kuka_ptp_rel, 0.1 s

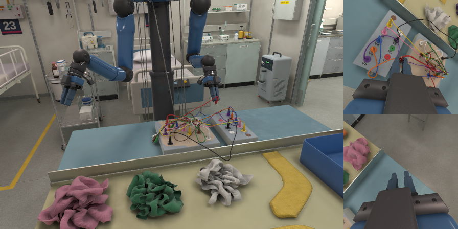R joints 42 3 122 0 -88 0, 432 -531 254, 45 -40 -80, -66 -75 0, 21. L joints -1 -31 133 0 -64 23, 386 212 170, 63 0 -78, 30 -92 24, 10. Torso joints 837. Base. Camera 1483 -238 630, -89 17 -42, 20 98 -3

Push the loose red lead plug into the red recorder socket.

L: PTP_REL {A1 -1.68, A2 -0.36, A3 -3.38, A4 -4.53, A5 4.91, A6 0.70}
L: GRIP(0.1)
